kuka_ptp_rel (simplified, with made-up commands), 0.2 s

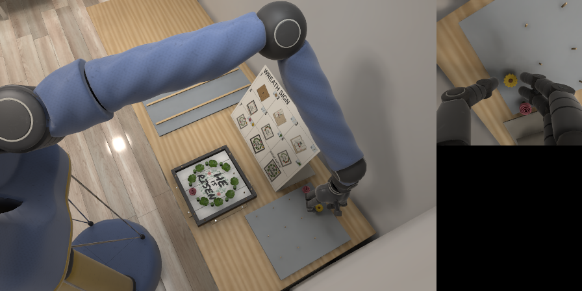R joints 128 72 108 83 36 17 27, 6 -1022 57, 0 0 -100, 14 99 0, 38, tips 0 -31 177, 15 29 178, -15 30 178. Torso joints 851. Base. Camera -342 -615 1187, 50 -3 -87, -9 -100 -2

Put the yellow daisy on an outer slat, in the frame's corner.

PTP_REL {A1 -0.27, A2 0.91, A3 1.36, A4 -0.70, A5 -1.20, A6 0.05, A7 -0.43}
GRIP(38.2)
